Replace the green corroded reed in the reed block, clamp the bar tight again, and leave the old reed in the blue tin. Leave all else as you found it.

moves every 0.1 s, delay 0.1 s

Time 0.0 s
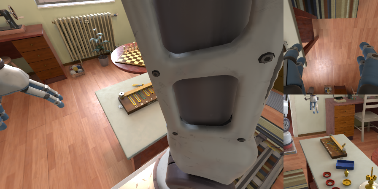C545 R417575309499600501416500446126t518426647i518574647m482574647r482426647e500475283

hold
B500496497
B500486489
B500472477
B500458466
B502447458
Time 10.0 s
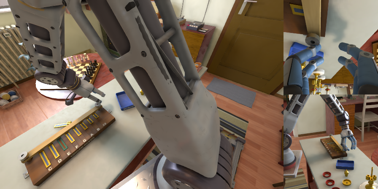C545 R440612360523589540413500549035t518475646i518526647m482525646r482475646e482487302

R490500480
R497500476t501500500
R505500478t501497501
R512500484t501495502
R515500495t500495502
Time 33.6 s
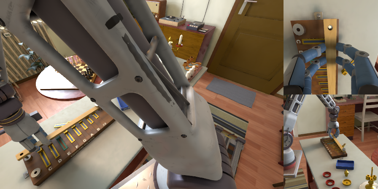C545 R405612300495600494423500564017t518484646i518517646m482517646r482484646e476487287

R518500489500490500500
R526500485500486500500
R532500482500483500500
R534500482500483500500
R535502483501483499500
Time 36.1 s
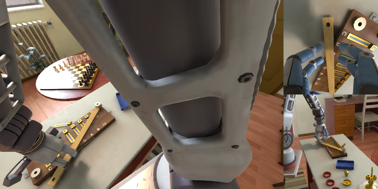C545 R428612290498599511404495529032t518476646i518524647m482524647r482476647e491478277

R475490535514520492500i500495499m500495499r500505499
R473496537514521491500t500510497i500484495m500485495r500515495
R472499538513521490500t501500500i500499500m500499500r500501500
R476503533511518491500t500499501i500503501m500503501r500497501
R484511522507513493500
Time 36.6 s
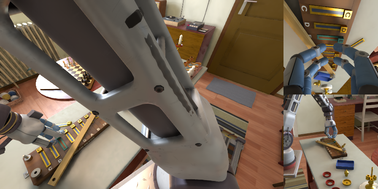C545 R416609309520594529420499560021t519480646i518517646m482517645r482483645e474488281

R492513511504507496500
hold
R499502501
R500500500500500500500
hold
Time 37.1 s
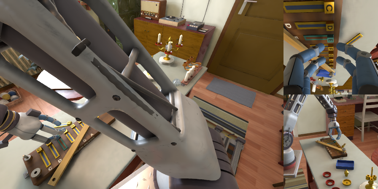C545 R414612312526592531424500565025t518479647i518520646m482520646r482480646e468492282

hold
R499508499
R499515500
R500517500
R500511500
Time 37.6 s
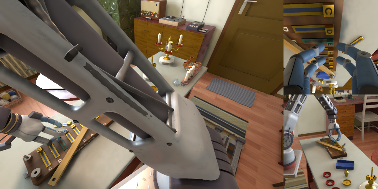C545 R414617312526592530424500565025t518479647i518521646m482520646r482480646e465494283

R500506500
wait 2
Rt501501500i500499500m500499500r500501500
Rt501505500i500495500m500496500r500504500
Rt500508500i500492500m500492500r500508500
Rt500505500i500496500m500496500r500504500
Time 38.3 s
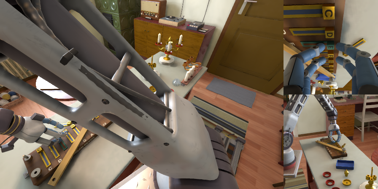C545 R414618312526592530424500565021t518481647i518518646m482518646r482481646e464495283

Rt500505500i500495500m500496500r500504500
Rt500501500i500499500m500499500r500501500
Rt500513495i500482492m500483493r500517493
Rt501524487i500466480m500468481r500532481
Rt501530482i500458471m500462473r500538473
Rt501528484i500461474m500470479r500530479
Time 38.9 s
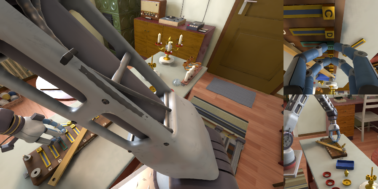C545 R414618312526592530424500565009t518487645i518513646m482505642r482495642e464495283

Rt500528484i500460474r500530480
Rm500470480
hold
R500500500
R500496500
R500490500t500525486i500464478m500474483r500526483
R499477500t500519491i500472485m500481490r500519490
R501468502t500512495i500480492m500490496r500510496
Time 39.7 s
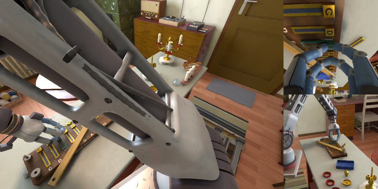C545 R414616312526592530424500565009t518488645i518513646m482505642r482495642e465494283

R512467512500502500500t500513495i500480491m500489495r500511495
R524474523500504500500t500516493i500476488m500485492r500515492
R533485532500506500500t500519491i500473486m500482490r500518490
R536495536500506500500t500521490i500471484m500479488r500521488
R538500538500506499500t500522488i500469482m500478486r500522486
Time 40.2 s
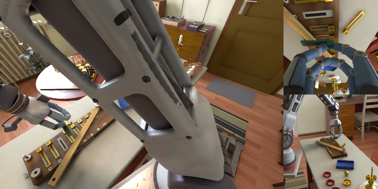C545 R426603324528592528429500570010t518487646i518513646m482505643r482495643e479485287

R539500537500506500500t500524488i500467481m500476485r500524485
R538501538500506500500t500523488i500468482m500477486r500523486
R538500538500506500500t500522489
R538501538500507499500i500469483m500478487r500522487
R539500537501507500500
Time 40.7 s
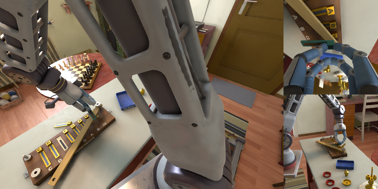C545 R446603343531592525437500578009t518487646i518513646m482505643r482495643e488482296

R538501538501506500500
R539500537500506500500t500521490m500479488r500521488
R538501538500506499500i500470484
R538501537500506499500
R536506536500506500500t500520489m500480488r500520488
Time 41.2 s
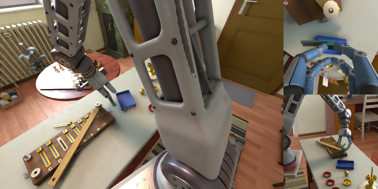C545 R466604363534592521446501584009t518487646i518513646m482505643r482495643e496481305

R533511533501506500500
R522518521t500520490i500471485m500480489r500520489
R509522509
R502516502500500500500t500521489i500470483m500479487r500521487
Rt500515493i500477489m500486493r500514493
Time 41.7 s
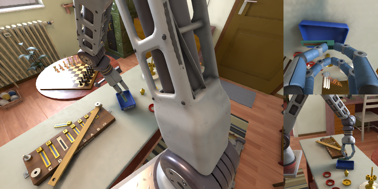C545 R476612373535592520451500587009t518487646i518513646m482505643r482495643e496485313

Rt500509497i500486495m500495498r500505498
hold
R500502500t500509496
R500513500
R500524501i501487495m500495498r500505498
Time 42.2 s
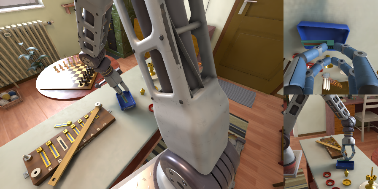C545 R476614373535592520451500587011t518486647i518513646m482506644r482494643e495485314

R500524501
R500517501t500507497i500491496m500496498r500504498
R500509500t500502499i500497499m500499499r500501499
R500504500t500499500i500501500m500501500r500499500
hold
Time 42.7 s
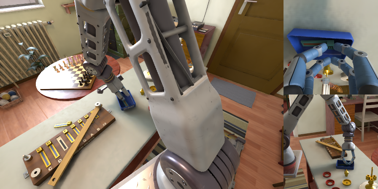C545 R476622373535592519451500587012t518486647i518514646m482507644r482493644e492489319

Rt500499500m500501500r500499500
R500499500i500501500m500501500r500499500
Rt500497500i500503500m500503500r500497500
R500499500t500495500i500505500m500508501r500492501
Rt500496500i500504500m500509502r500491502
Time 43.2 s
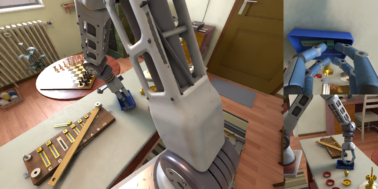C545 R476622373535592519451500587020t518482647i518517647m482510644r482489644e492489318

Rm500508502r500492502
Rm500506502r500495502
R500497500r500497501
R500484500r500498501
R498470499501499500500
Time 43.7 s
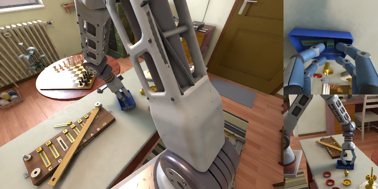C545 R476621373535592519451500587024t518480647i518520647m482519647r482481646e492489318

R491461495500495501500
R481462489499489502500r500499500
R468475480498481503500
R458490473498475504500
R453500470497472504500
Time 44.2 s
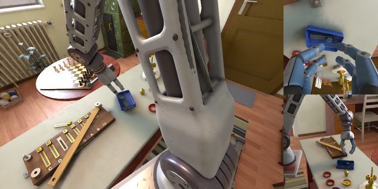C545 R463605365525593526431499572024t518480647i518520647m482519647r482480647e498480304

R451501470496471504500
R451502470495471503500
R451500470495472503500
R451501470495472503500
R450501470495472503500
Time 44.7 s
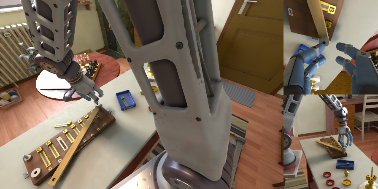C545 R437605350507596527404499529024t518480647i518520647m482519647r482480647e492481297

R450501470495472502500
R450502470495472502500
R456512473495475502500
R464523478496479501500
R479530487497488501500
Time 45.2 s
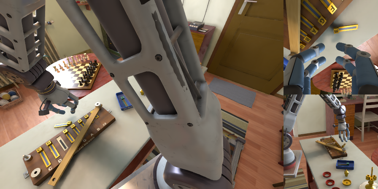C545 R414610335494598519401497484024t518480647i518520647m482519647r482480647e481485295

R492529495
R501519500
hold
hold
hold
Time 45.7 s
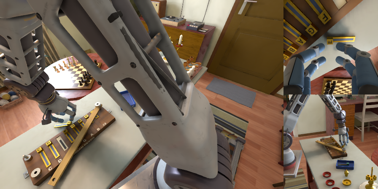C545 R412618334493598518402496480024t518480647i518520647m482519647r482480647e477489297

R500508500
R500515500
R500517500
R500511500500501500500
hold
hold
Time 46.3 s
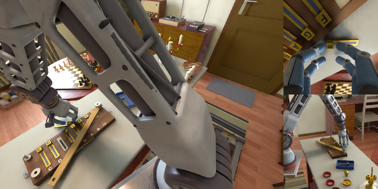C545 R412624334493598518402496481024t518480647i518520647m482519647r482480647e473491298

hold
Rt500504500i500497500m500496500r500504500
Rt500505500i500495500m500495500r500505500
Rt500505500i500495500m500495500r500505500
Rt500505500i500495500m500495500r500505500
Rt500503500i500498500m500498500r500503500
